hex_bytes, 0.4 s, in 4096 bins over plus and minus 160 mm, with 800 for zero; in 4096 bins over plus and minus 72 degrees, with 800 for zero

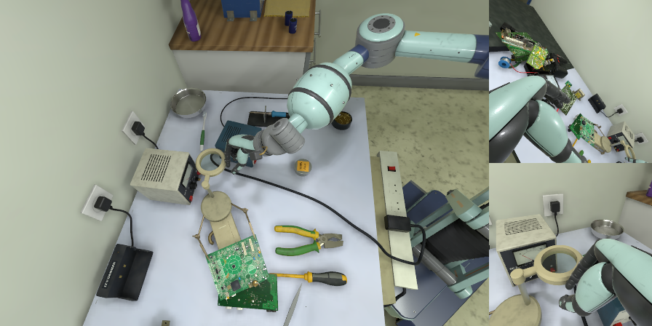R -100 599 320, -40 87 -30, -61 0 79, 4, tips 15 33 125, 16 60 126, 6 44 75, -10 41 66. L 335 371 -173, -56 29 78, 73 -28 63, 96, tips 15 12 123, 21 -106 124, 4 -106 125, -13 -107 122. Camera 734, -9 87 48, 99 10 0

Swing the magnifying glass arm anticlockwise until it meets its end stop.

7437616FC806824856D3A7FF7927F97F58727FB800800800800800800800800800800800800000800800800800800800800800800800800800
